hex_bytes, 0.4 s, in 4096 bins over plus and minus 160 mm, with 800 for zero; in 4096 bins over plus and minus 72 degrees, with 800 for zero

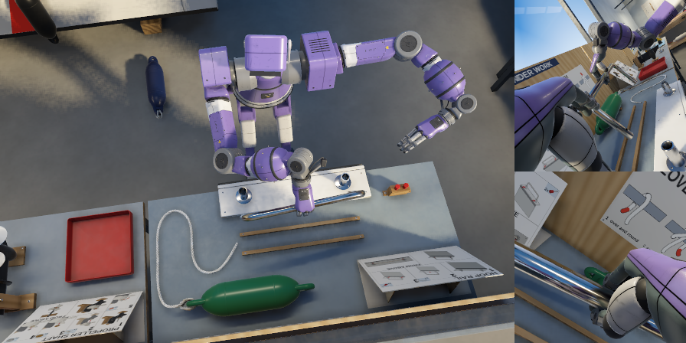R 130 1385 408, -1 100 3, 13 3 -99, 0, tips 15 42 121, 21 51 124, 6 46 122, -12 49 118. L 528 1365 652, -42 87 -27, 73 50 47, 96, tips 15 12 123, 21 -106 124, 4 -106 125, -13 -107 122. Base. Camera 1689, -3 93 37, 100 3 0

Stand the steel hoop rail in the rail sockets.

7F774D81F7D380480EFFF8008008008008008008008008007FD7F67F37F28528A0800800800000800800800800800800800800800800800800800800800
